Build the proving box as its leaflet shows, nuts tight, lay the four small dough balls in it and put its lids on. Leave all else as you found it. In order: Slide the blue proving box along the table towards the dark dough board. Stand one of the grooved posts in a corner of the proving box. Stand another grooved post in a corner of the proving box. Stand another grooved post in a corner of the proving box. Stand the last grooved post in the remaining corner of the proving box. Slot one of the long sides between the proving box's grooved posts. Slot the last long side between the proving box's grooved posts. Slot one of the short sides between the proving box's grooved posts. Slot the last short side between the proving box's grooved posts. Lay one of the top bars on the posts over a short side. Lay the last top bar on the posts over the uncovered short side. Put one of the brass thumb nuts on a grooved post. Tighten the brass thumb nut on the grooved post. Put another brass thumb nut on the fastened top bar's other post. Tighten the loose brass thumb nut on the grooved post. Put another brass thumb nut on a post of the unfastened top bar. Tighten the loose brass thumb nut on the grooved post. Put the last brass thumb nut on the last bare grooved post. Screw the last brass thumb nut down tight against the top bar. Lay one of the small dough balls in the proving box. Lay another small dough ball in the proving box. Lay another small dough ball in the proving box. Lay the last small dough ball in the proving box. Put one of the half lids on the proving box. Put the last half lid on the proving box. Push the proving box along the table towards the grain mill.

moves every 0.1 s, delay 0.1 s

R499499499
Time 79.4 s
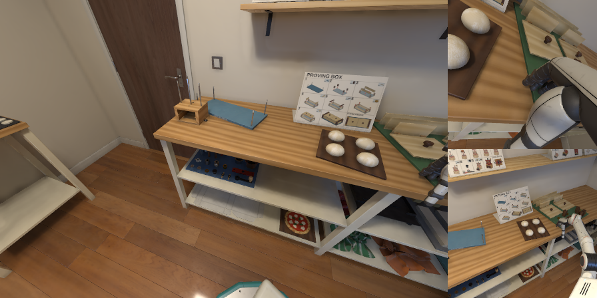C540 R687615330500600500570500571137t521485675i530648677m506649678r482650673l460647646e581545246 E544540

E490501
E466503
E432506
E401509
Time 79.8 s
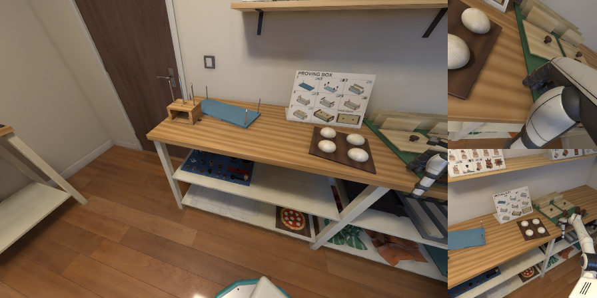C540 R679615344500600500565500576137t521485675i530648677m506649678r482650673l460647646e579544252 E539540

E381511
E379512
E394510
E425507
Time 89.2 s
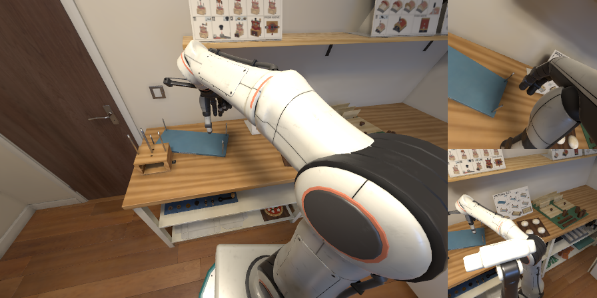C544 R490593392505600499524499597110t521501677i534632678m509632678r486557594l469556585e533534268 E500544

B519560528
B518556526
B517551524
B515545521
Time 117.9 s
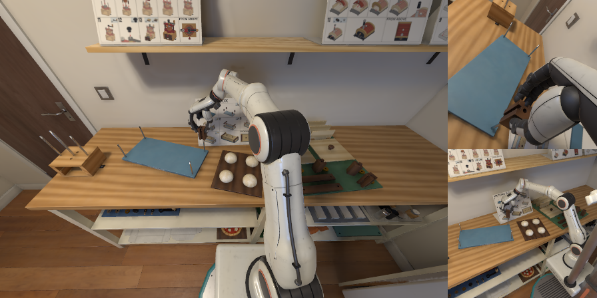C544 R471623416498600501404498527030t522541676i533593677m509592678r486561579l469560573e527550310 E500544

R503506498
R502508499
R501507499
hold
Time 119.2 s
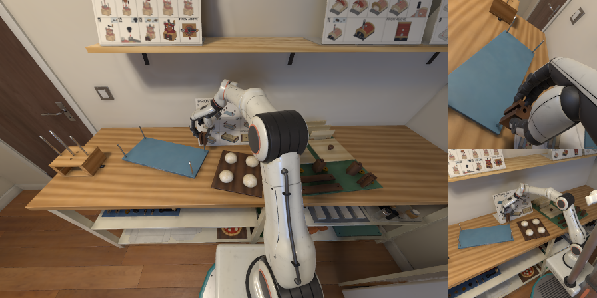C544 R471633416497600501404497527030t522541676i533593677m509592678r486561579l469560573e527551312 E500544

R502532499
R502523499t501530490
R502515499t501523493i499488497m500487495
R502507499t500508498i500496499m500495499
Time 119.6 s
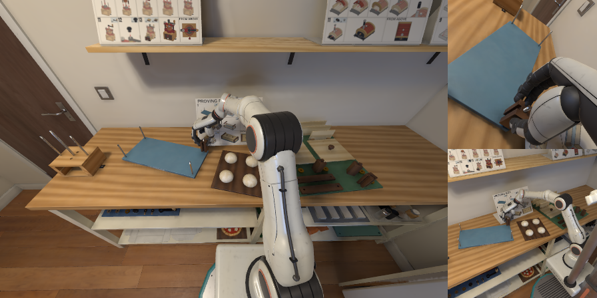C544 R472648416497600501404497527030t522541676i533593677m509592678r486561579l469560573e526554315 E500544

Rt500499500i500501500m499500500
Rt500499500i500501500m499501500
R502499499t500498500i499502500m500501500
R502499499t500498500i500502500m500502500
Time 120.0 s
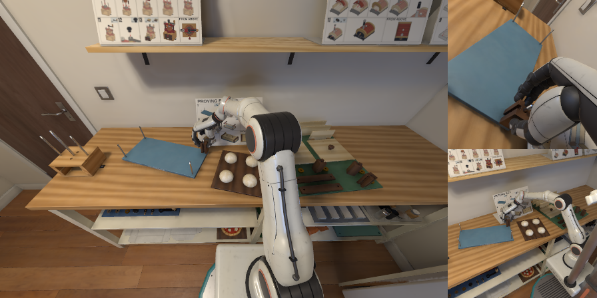C544 R472650416497600501404497527034t521540676i534595678m508594678r486561579l469560573e526554315 E500544

Rt500494500i500505500m500505499r500499502l500499502
Rt500493500i500507500m500507499l500500504
Ri500505500r500497508l500498505
Ri500501500m500502500r500498505l501497508
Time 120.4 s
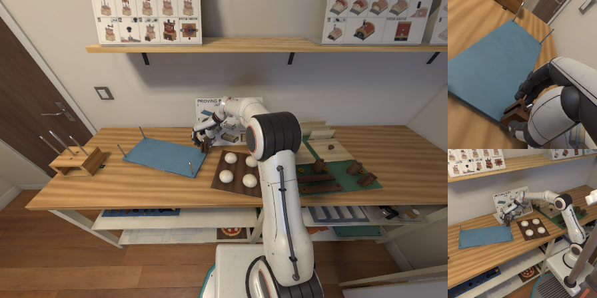C544 R472651416497600501404497527045t521534676i534600678m508600678r486560581l468559574e526554315 E500544

Rr500496506
Rr500497505l502498504
Rr500498504l501500502
Rr500500503l501500502
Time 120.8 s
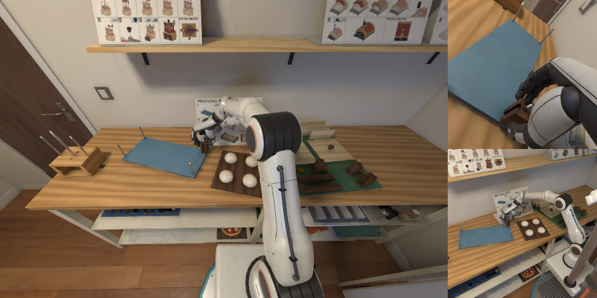C544 R472650416498600501404497527049t521532676i533601678m508602678r486556589l469556582e526554315 E500544

Rr500501502
R501497499r500501502
R501485499r500501502
R501471498
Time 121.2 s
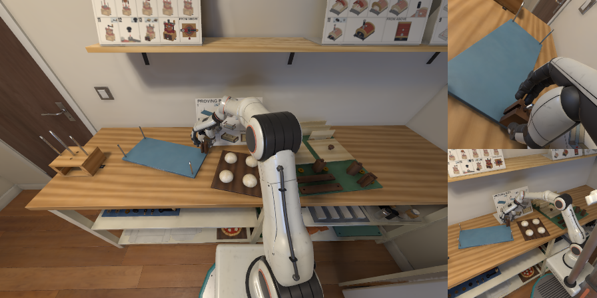C544 R472650416498600501404497527049t521532676i533601678m508602678r486556593l470556584e526554315 E500544

R503460495
R508457490500501500500
R529466486500506500500
R552480483499512500500
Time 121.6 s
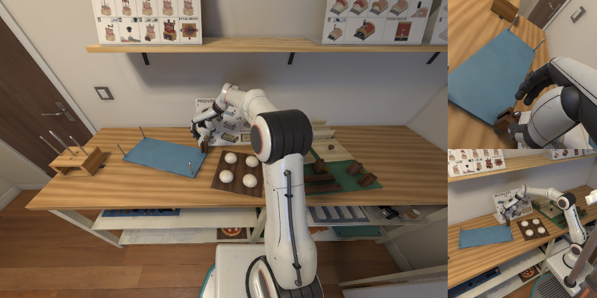C544 R474633414497600502404497529049t521532676i533601678m508602678r486557594l470556584e528550310 E500544

R566493484499516500500
R568498486499517500500
R569501487499517499500
R569502488499517499500
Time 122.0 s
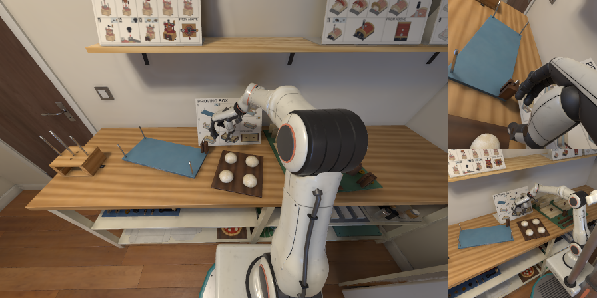C544 R501630407497600502414496551049t521532676i533601678m508602678r486557594l470556584e536541295 E500544

R570502487499518499500
R570501487499518499500
R569501487499517499500
R570502488499518498500
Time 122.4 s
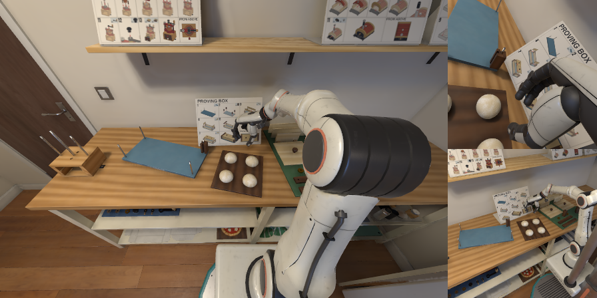C544 R531631402497600503430496572049t521532676i533601678m508602678r486557594l470556584e541537284 E500544

R569502488499517498500
R570501488499517498500
R569502487499518499500
R569502487499518498500
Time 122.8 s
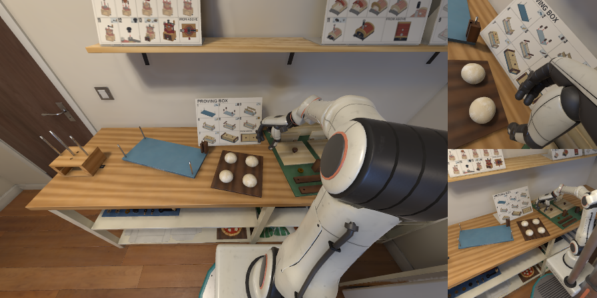C544 R560632396497600503451496587049t521532676i533601678m508602678r486557594l470556584e544536278 E500544

R569501488499518498500
R570501488499518498500
R570502488499518499500
R569502488500518498500
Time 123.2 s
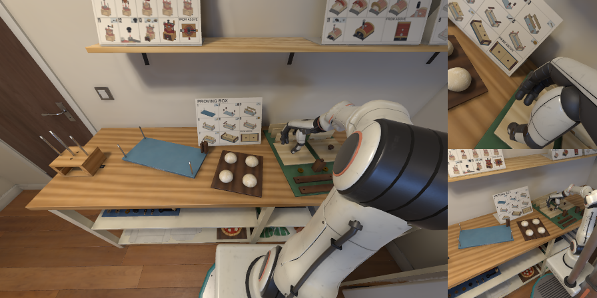C544 R590632391498600502476497597049t521532676i533601678m508602678r486557594l470556584e548536277 E500544

R569502488500518498500
R570501488499518498500
R570501487499518499500
R569501488500518498500
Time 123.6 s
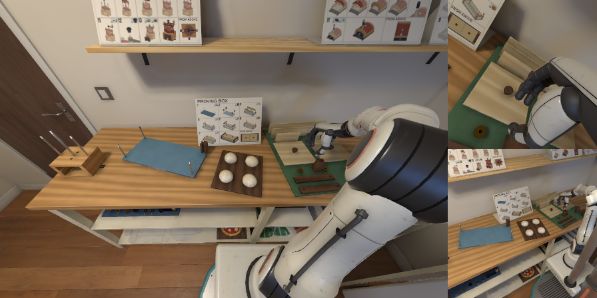C544 R619633385498600502502498600049t521532676i533601678m508602678r486557594l470556584e555537279 E500544

R570502488500518498500
R567502488500517498500
R568501488499517498500
R569501488499518498500
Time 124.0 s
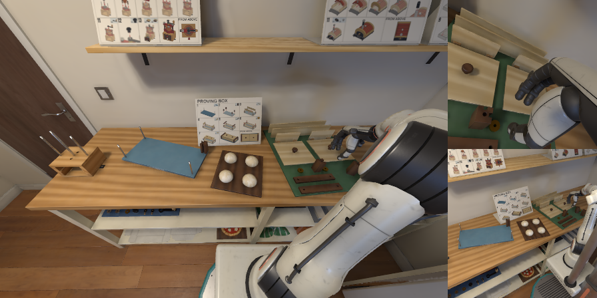C544 R644634380499600502524498597049t521532676i533601678m508602678r486557594l470556584e565541283 E500544

R564506489500517498500
R555511490500515498500
R533517494500509498500
R514520497
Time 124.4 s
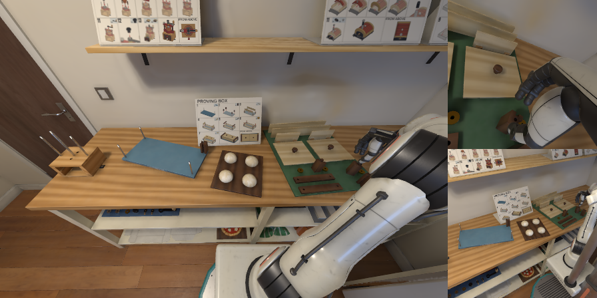C544 R673637375499600501549499587049t521532676i533601678m508602678r486557594l470556584e577548287 E500544

R502514499
hold
hold
hold
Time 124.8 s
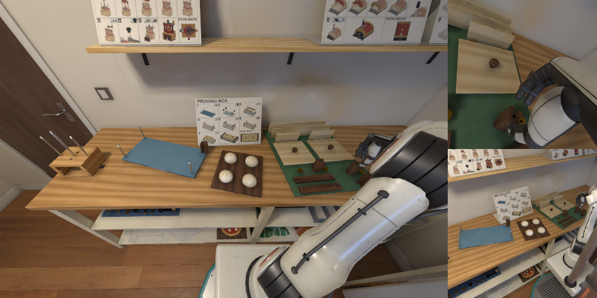C544 R675642375500600501550499587049t521532676i533601678m508602678r486557594l470556584e579549288 E500544

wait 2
R498499499
R497499499
R497499500
hold
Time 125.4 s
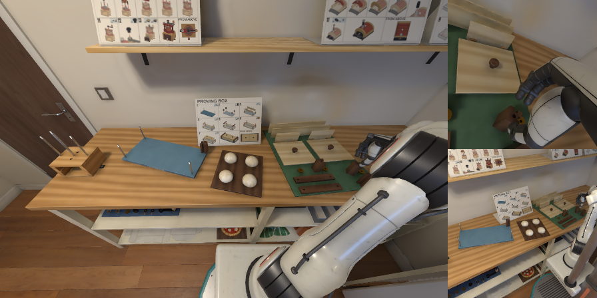C544 R675642375501600501550498587049t521532676i533601678m508602678r486557594l470556584e579549288 E500544

hold
hold
R499511499500501500500
R499522499
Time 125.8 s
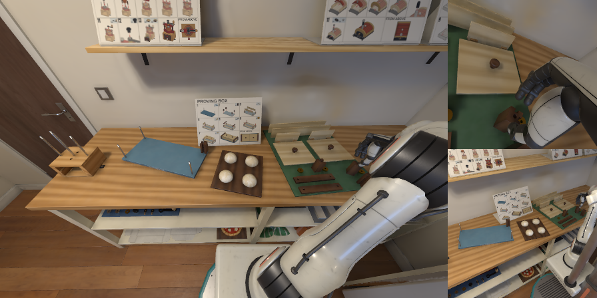C544 R675642375501600501550498587049t521532676i533601678m508602678r486557594l470556584e579549288 E500544

R499526499
R499519499
R499510498
R499502499
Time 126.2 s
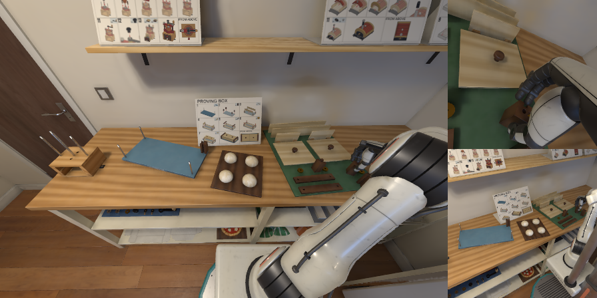C544 R674652375500600501550499586049t521532676i533601678m508602678r486557594l470556584e581551289 E500544

hold
Rt500501500i500498500m500498500
Rt500504500i500496500m500496500
Ri500496500m500496500
Ri500496500m501496500
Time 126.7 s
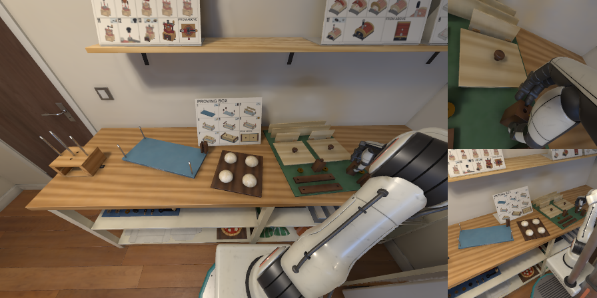C544 R675652375501600501550499586043t521534676i533598678m508599678r486557594l470556584e581551289 E500544

Rt500503500i500496500m501496500
Ri500496500m500496500
Rt500503500i500496500m500495500
Rt500503500i500496500m500495500
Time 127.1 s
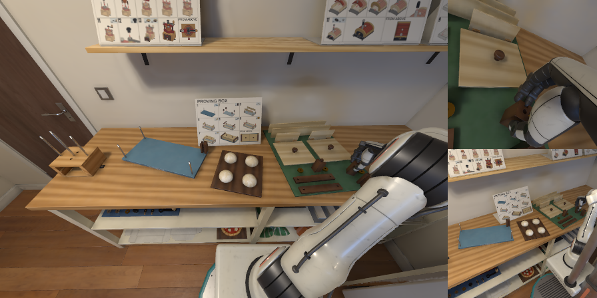C544 R675652375501600501550499586035t522537676i533594678m509594678r486557594l470556584e581551289 E500544

Rt500498500i500495500m500501500
Rt501510498i499496499m499496498r500501498l500500499
Rt502524494i499491497m499490496r500500496l500500496
Rt503534489i498487495m499485494r500500496l501500496
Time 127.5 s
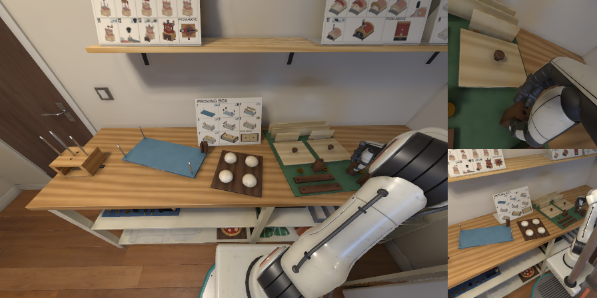C544 R675652375501600501550499586032t522538676i533591678m509592677r486557593l470556584e581551289 E500544

Rt503531490i498485495r500500496l501501496
Rt503531490i498484495m500484494r500500496l501501496
Ri498483495r500500496
Rt502531490r499501496l500501497
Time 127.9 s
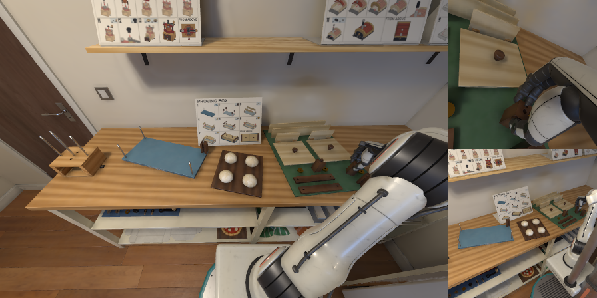C544 R675652375501600501550499586030t522540676i534591678m509592677r486557587l470557578e581551289 E500544

Rr499501496l500501497
R499497499
R499486499r500501497l500501497
R497473497
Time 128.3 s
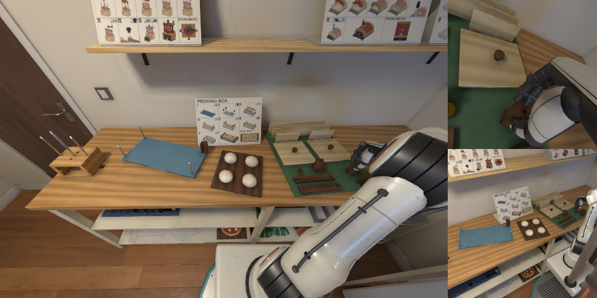C544 R674652374500600501550499586030t522540676i534591678m510592677r486557583l469558575e581551289 E500544

R488462490t503531490r500502498l500501498
R477459484500499500500
R461463484500495500500
R448475488500490500500r499502499
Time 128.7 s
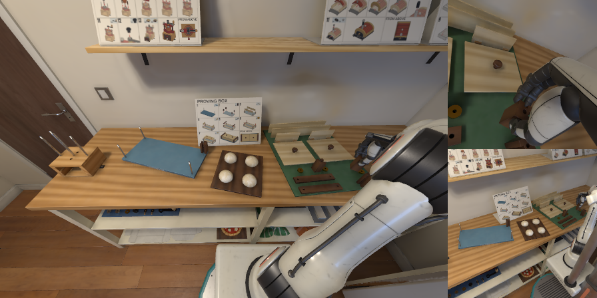C544 R668636370502600502549497587030t522540676i534591678m510591677r486559580l469559573e574545284 E500544

R438485494499486501500
R433491498499484501500
R431494500499484501500
R431495500499483501500
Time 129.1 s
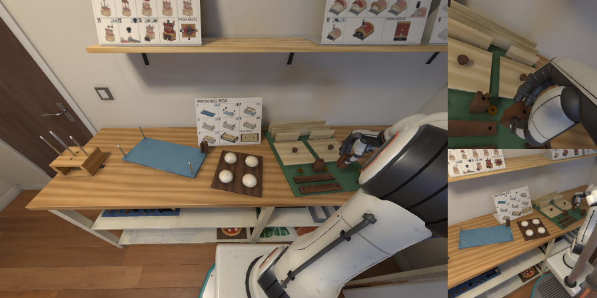C544 R642630369503600502531497595030t522540676i534591678m510591677r485561580l469559572e558537275 E500544

R431495500499483502500
R432495500499483502500
R433495500499483502500
R432495500499483502500
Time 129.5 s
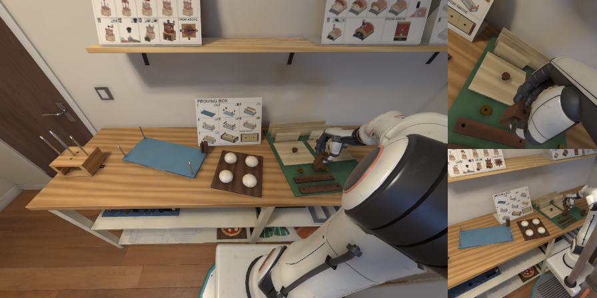C544 R613628369503600502507498600030t522540676i534591678m510591677r485561580l469559572e545534267 E500544

R432495500500483502500
R431495500500483502500
R432495500499483502500
R433495501499484502500
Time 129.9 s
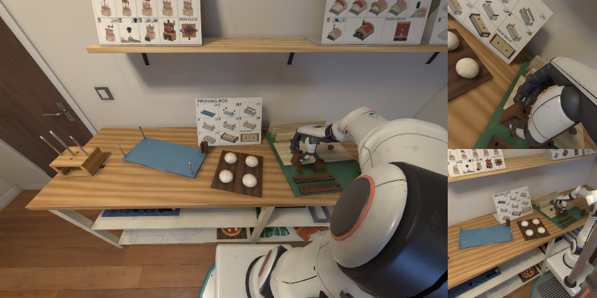C544 R584625370502600502482498598030t522540676i534591678m510591677r485561580l469559572e536533258 E500544

R432495501500484502500
R432495500500483502500
R433495500500483502500
R433495500499484502500
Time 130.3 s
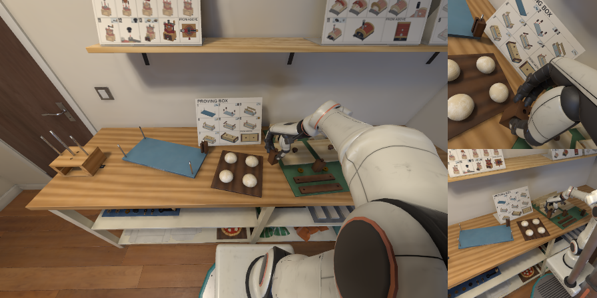C544 R555623371502600502459499591030t522540676i534591678m510591677r485561580l469559572e533534250 E500544

R433495500499484502500
R432495500500483502500
R432495500500483502500
R434495500500484502500
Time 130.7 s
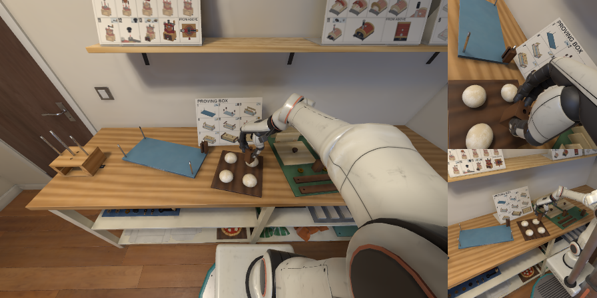C544 R527621372502600501438500579030t522540676i534591678m510591677r485561580l469559572e535534248 E500544

R433495500500484502500
R433495500500484503500
R433495500500483503500
R432494500500483502500
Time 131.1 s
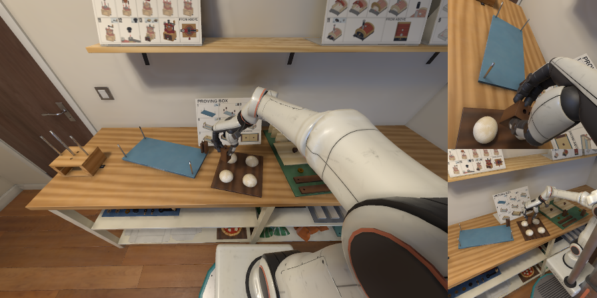C544 R498619373502600501421501562030t522540676i534591678m510591677r485561580l469559572e538533254 E500544

R432494500500483502500
R433495500500484502500
R437499500500485502500
R447503499500487503500
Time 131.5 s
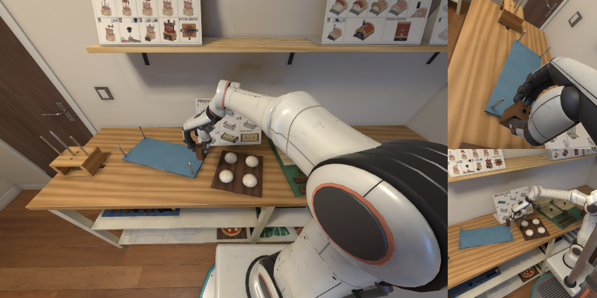C544 R470617373502600501409502541030t522540676i534591678m510591677r485561580l469559572e535533266 E500544

R466510499500491503500
R485515499
R496511499
R500505499
